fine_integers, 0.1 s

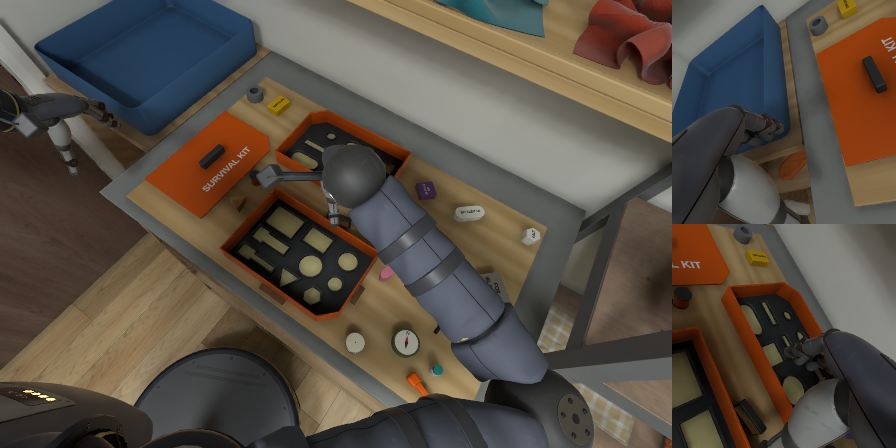R 497 -271 130, 0 0 -100, 99 17 0, 96, tips 15 -12 123, 21 106 124, 4 106 125, -13 107 122, -28 104 102. L 519 189 131, 0 0 -100, -99 17 0, 96, tips 15 12 123, 21 -106 124, 4 -106 125, -13 -107 122, -28 -104 102. Base. Camera 170 -303 642, 46 3 -89, 15 -99 4
49695,-27121,13012,20202,24047,-35,9600,1495,-1205,12306,2110,10565,12424,395,10633,12532,-1254,10669,12163,-2815,10436,10223,51941,18915,13127,-20206,24028,-37,9600,1509,1199,12309,2107,-10566,12423,400,-10620,12530,-1251,-10690,12154,-2812,-10438,10221,0,0,0

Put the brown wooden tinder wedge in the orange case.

49726,-27177,12933,20207,24056,-39,9600,1492,-1200,12307,2112,10562,12425,393,10631,12533,-1256,10666,12164,-2816,10434,10224,52056,18879,13058,-20213,24028,-12,9600,1509,1199,12309,2107,-10566,12424,400,-10620,12530,-1251,-10689,12154,-2812,-10438,10221,813,-47,-1169
